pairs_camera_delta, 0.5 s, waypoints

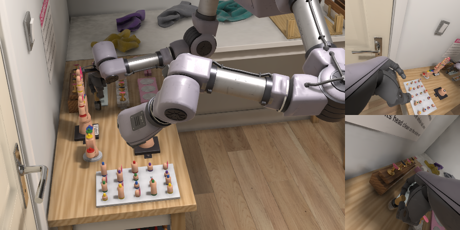R -266 -67 2050, 5 88 47, -39 -42 82, 3, tips 15 32 108, 22 57 109, 5 44 69, -11 40 61, -27 38 56. L -71 27 1308, 11 26 96, 98 -20 -6, 24, tips 15 -20 125, 23 -73 125, 5 -43 74, -11 -40 66, -27 -38 59. Base. Camera 949, -5 -88 -47

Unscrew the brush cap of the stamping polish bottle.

R: position x=+8 y=-4 z=-5 grip=-3 thumb thumb_x=+1 thumb_y=+7 thumb_z=-2 index index_x=+0 index_y=-6 index_z=-3 middle middle_x=+0 middle_y=+0 middle_z=-3 ring ring_x=+0 ring_y=+1 ring_z=-4 little little_x=+0 little_y=+0 little_z=-2 | L: grip=-1 thumb thumb_x=+0 thumb_y=+0 thumb_z=+0 index index_x=+0 index_y=+0 index_z=+0 middle middle_x=+0 middle_y=+0 middle_z=-1 ring ring_x=+0 ring_y=+0 ring_z=+0 little little_x=+0 little_y=+0 little_z=+0 | base forward=+0 left=+0 turn_left=+0.0
